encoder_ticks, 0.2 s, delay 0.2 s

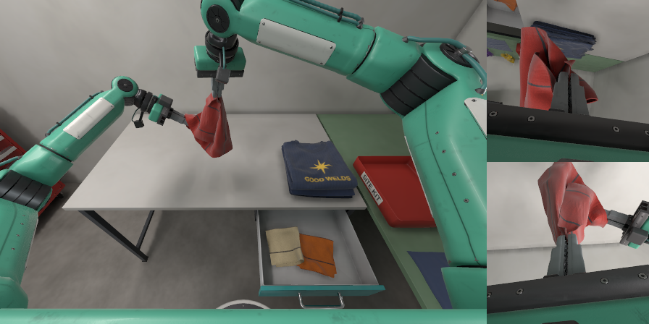R joints 106 12 -80 86 86 -86 59, 633 78 1252, 38 21 -90, -31 95 9, 2. L joints 69 43 -54 77 115 -75 -59, 710 207 1104, 8 -81 -58, 100 9 2, 2. Torso joints 676. Base. Head 0 45. Camera 138 2 1470, 70 0 -71, 0 -100 0
3254,2184,1134,3028,3023,1072,2720,2,2829,2540,1429,2921,3356,1193,1374,2,676,0,0,2048,2049,2560

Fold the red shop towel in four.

3222,2210,1135,3074,2983,1132,2694,0,2946,2522,1358,2887,3288,1067,1409,2,677,0,0,2048,2049,2560
